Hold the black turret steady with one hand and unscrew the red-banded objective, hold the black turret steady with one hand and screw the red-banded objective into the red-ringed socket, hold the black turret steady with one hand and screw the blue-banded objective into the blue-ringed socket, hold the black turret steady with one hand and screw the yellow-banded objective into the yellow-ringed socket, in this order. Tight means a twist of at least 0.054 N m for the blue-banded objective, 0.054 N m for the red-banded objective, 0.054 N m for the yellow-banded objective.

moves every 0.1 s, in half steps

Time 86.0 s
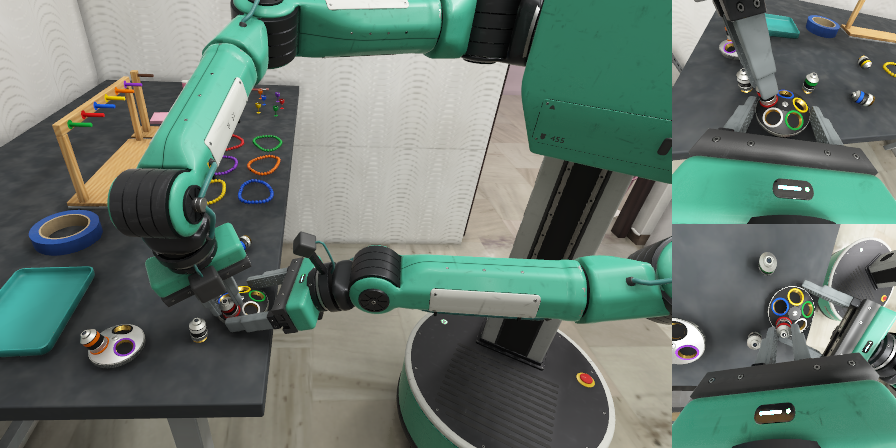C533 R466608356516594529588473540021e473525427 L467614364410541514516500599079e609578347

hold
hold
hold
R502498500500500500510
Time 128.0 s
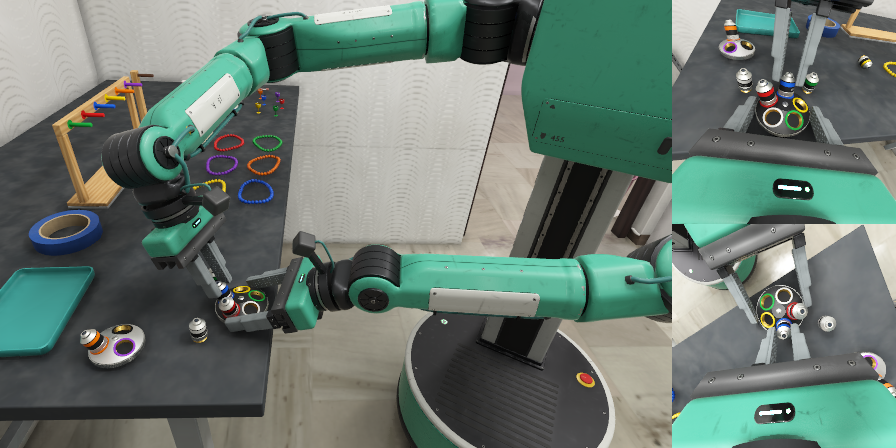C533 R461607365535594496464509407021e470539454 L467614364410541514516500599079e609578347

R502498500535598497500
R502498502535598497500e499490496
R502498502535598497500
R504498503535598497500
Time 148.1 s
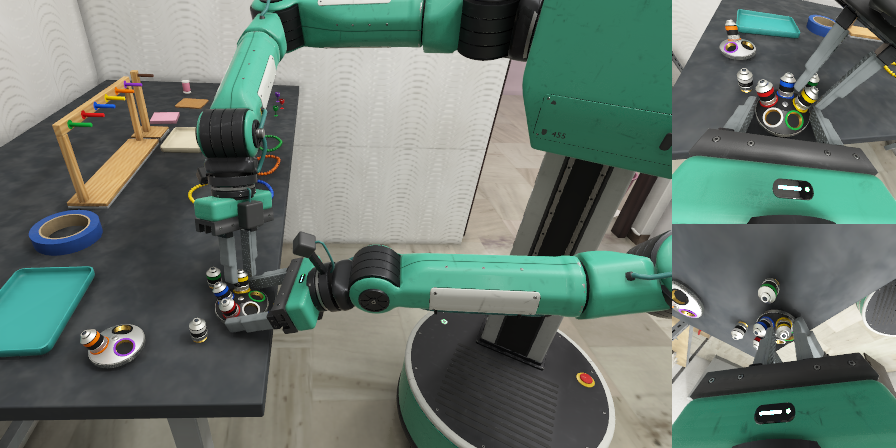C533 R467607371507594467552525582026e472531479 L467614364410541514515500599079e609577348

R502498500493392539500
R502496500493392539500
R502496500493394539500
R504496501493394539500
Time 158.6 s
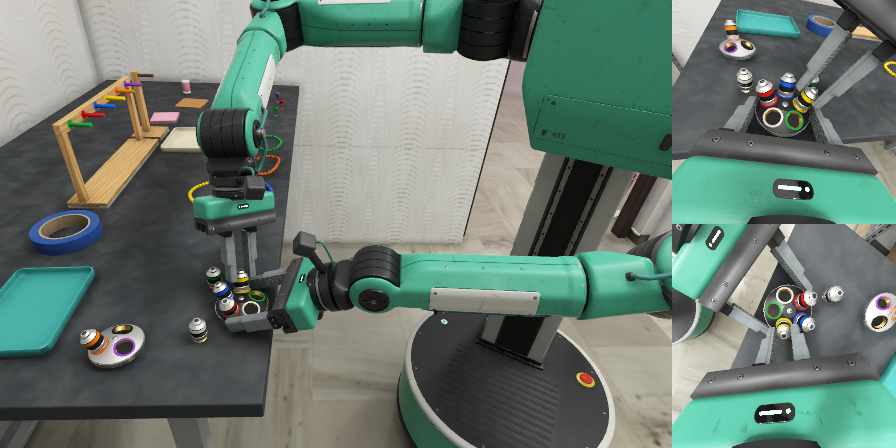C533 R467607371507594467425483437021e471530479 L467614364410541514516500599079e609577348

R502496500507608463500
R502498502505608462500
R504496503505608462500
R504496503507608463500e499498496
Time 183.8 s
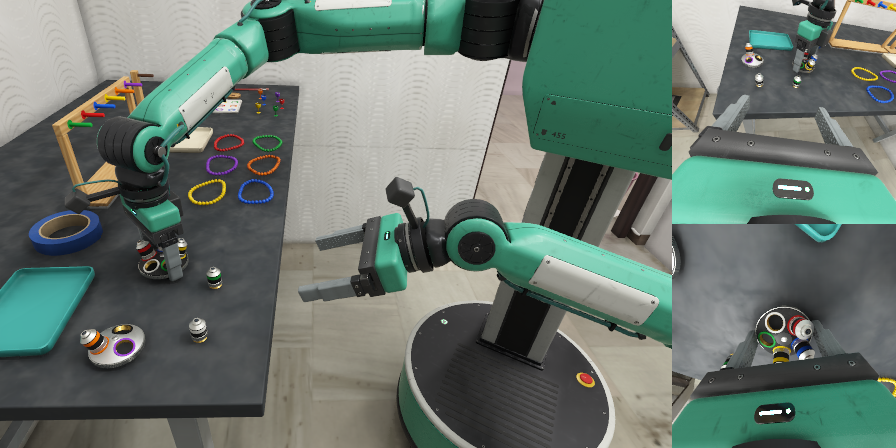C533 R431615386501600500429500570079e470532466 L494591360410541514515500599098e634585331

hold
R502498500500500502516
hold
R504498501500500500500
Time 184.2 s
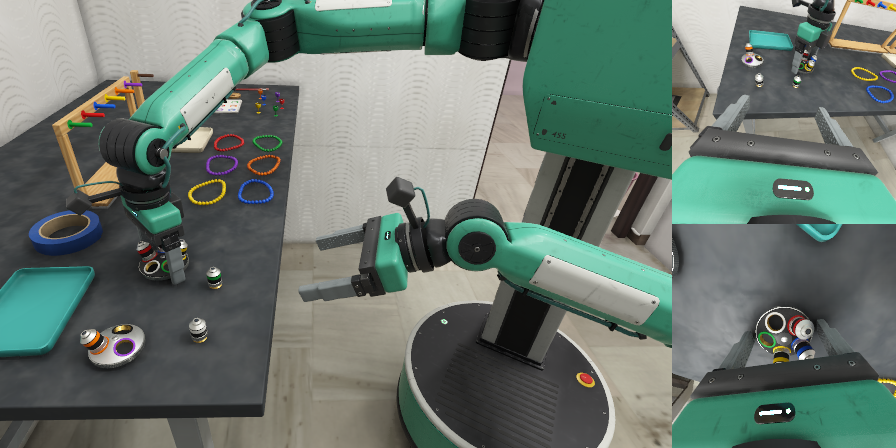C533 R431616386500600500428500570095e470532466 L495591360410541514515500599098e634585332

hold
hold
hold
R502488502
R502478502
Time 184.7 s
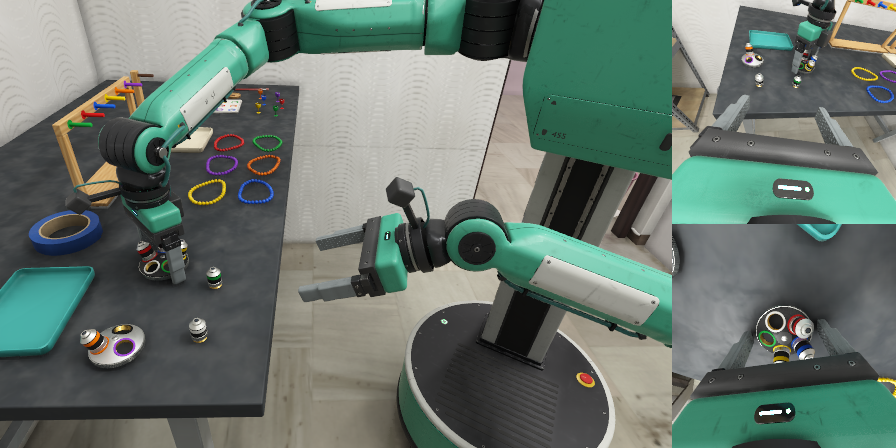C533 R431615386500600500428500570095e470532466 L494591360410541514515500599098e634585332

R502462500
R506448503
R521436511
R538426519
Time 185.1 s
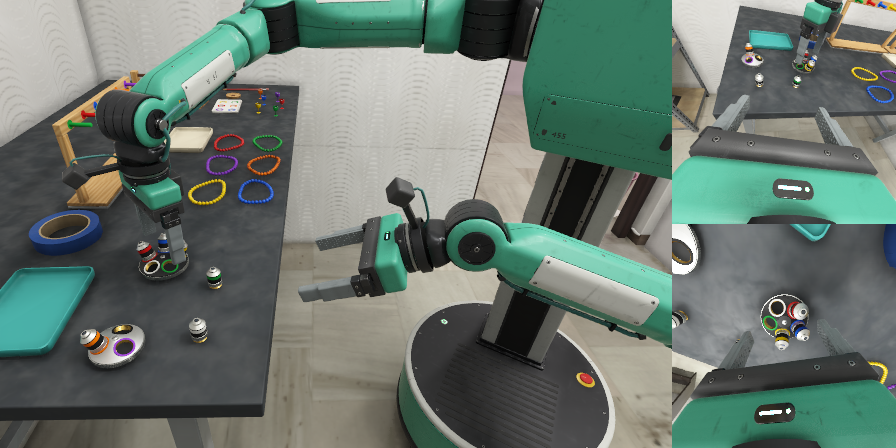C533 R433604387500600500428500570095e470529470 L494591360410541514515500599098e634585332

R559418528
R568414533
R559430530
R542454520
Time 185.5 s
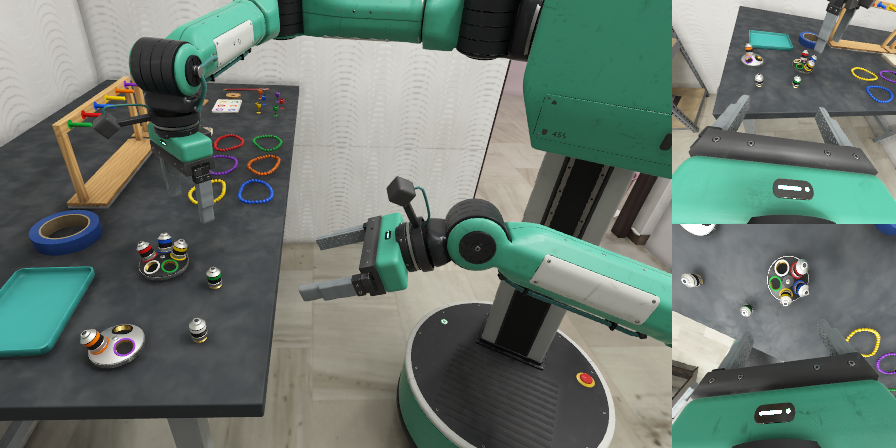C533 R445589393499600500428500570095e472525481 L495591360410540514515500599098e634585331

R523478509
hold
hold
hold
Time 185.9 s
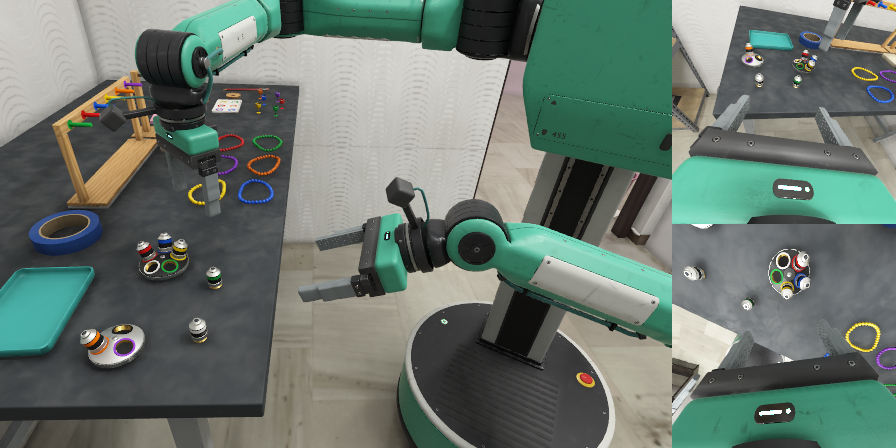C533 R446587394500600500428500570095e472524483 L494591360410541514515500599098e634585331

hold
hold
hold
hold
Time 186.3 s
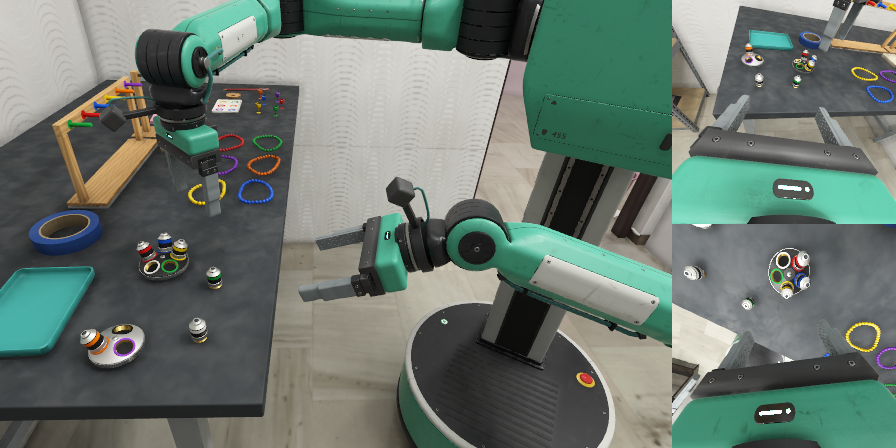C533 R446587394500600500428500570095e472524483 L494591360410541514515500599098e634585332

hold
hold
hold
hold
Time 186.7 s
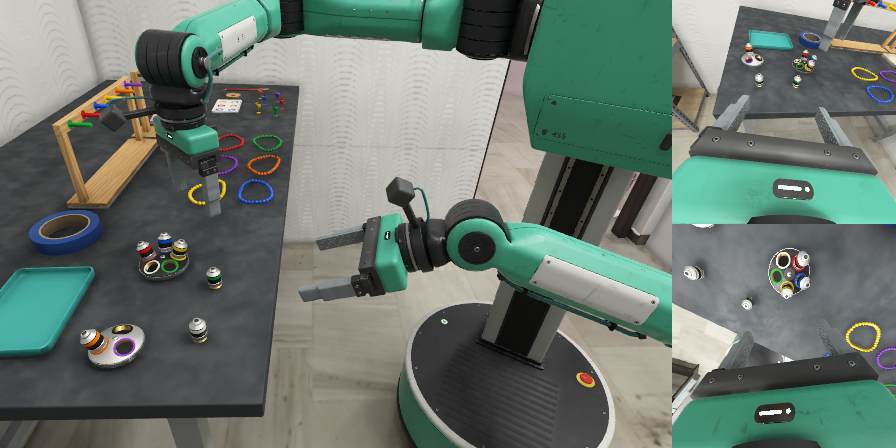C533 R446587394500600500428500570095e472524483 L494591360410541514515500599098e634585332

done
